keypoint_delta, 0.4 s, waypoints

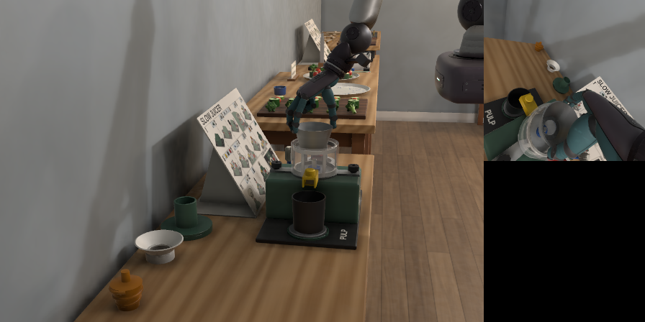R 170 359 1399, 0 100 1, -97 0 -26, 88, tips 15 -4 124, 24 100 125, 6 100 125, -10 43 56, -22 42 51. Base. Camera 603, -1 30 95, 100 3 0

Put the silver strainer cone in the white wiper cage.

R501515501490498494519501502t501518502i499490502m500494501r500500500l500500500
